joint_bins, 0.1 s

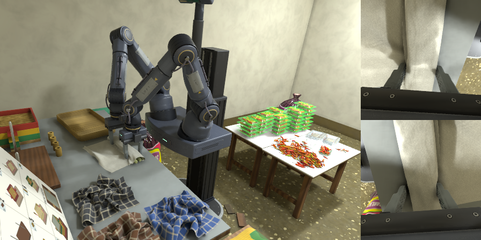R joints -21 43 8 112 -37 41 -34, 392 -42 797, 0 0 -100, 100 3 0, 58. L joints -11 36 7 119 -40 38 -38, 388 108 797, 0 0 -100, -100 -3 0, 58. Torso joints 445. Base. Camera 836 997 1390, -57 -72 -39, -80 59 7

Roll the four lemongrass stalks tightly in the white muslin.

128 128 128 128 128 128 128 134 128 128 128 128 128 128 128 135 128 128 128 128
